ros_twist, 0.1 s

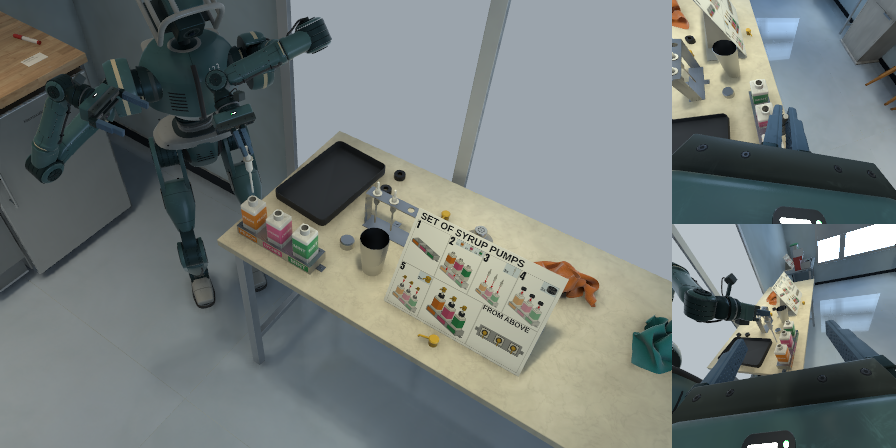R 320 -211 443, 64 73 -23, 75 -67 -3, 110. L 445 58 339, 78 10 -62, 12 -99 -2, 7. Base. Camera 1696 -224 1420, -62 27 -74, 39 92 1

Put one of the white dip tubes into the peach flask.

right_twist: {linear: {x: 0.000, y: 0.000, z: 0.000}, angular: {x: 0.00, y: 0.00, z: 0.00}}
right_gripper: {position: 0.110}
left_twist: {linear: {x: -0.007, y: -0.002, z: -0.018}, angular: {x: 0.00, y: 0.00, z: 0.00}}
left_gripper: {position: 0.006}
cmd_vel: {linear: {x: 0.000, y: 0.000}, angular: {z: 0.00}}
